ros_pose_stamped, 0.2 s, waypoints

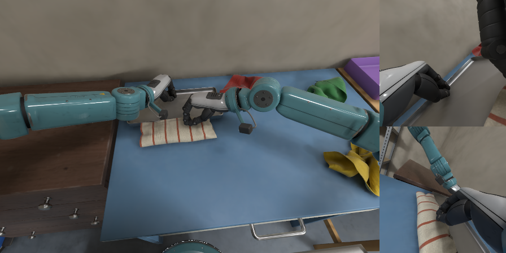R 501 -40 834, 0 42 -91, 50 78 37, 0, tips 15 44 124, 21 54 125, 4 50 125. L 645 8 806, 32 -34 -88, -84 33 -43, 0, tips 14 -39 124, 21 -48 125, 4 -49 125. Base. Head -6 54. Camera 179 -7 1261, 58 -6 -81, -10 -99 0
right_pose: {position: {x: 0.5011, y: -0.0401, z: 0.8336}, orientation: {x: -0.252, y: -0.943, z: -0.210, w: 0.057}}
right_gripper: {position: 0.0000}
right_thumb: {thumb_x: 0.0149, thumb_y: 0.0435, thumb_z: 0.1239}
right_index: {index_x: 0.0213, index_y: 0.0536, index_z: 0.1250}
right_middle: {middle_x: 0.0038, middle_y: 0.0505, middle_z: 0.1251}
left_pose: {position: {x: 0.6453, y: 0.0076, z: 0.8063}, orientation: {x: -0.530, y: 0.813, z: -0.239, w: 0.042}}
left_gripper: {position: 0.0000}
left_thumb: {thumb_x: 0.0139, thumb_y: -0.0388, thumb_z: 0.1236}
left_index: {index_x: 0.0214, index_y: -0.0482, index_z: 0.1249}
left_middle: {middle_x: 0.0044, middle_y: -0.0495, middle_z: 0.1246}
base: {forward: 0.0000, left: 0.0000, turn_left: 0.000}
head: {pan: -0.100, tilt: 0.948}

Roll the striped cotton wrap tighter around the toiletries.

right_pose: {position: {x: 0.5011, y: -0.0401, z: 0.8306}, orientation: {x: -0.252, y: -0.943, z: -0.210, w: 0.057}}
right_thumb: {thumb_x: 0.0153, thumb_y: 0.0468, thumb_z: 0.1229}
right_index: {index_x: 0.0210, index_y: 0.0512, index_z: 0.1242}
right_middle: {middle_x: 0.0039, middle_y: 0.0497, middle_z: 0.1248}
left_pose: {position: {x: 0.6454, y: 0.0077, z: 0.8064}, orientation: {x: -0.530, y: 0.813, z: -0.239, w: 0.043}}
left_thumb: {thumb_x: 0.0141, thumb_y: -0.0420, thumb_z: 0.1226}
left_index: {index_x: 0.0219, index_y: -0.0493, index_z: 0.1249}
left_middle: {middle_x: 0.0044, middle_y: -0.0490, middle_z: 0.1248}
base: {forward: 0.0002, left: 0.0000, turn_left: 0.000}
